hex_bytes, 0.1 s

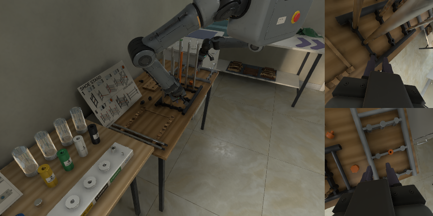R 302 724 1507, -15 93 33, 56 -19 81, 40. L 113 748 1037, 18 80 57, 88 -39 27, 24. Base. Camera 862, 0 62 78, 100 0 0

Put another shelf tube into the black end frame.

80080080080080080093578D6CB7AD80873B767BFB800800800
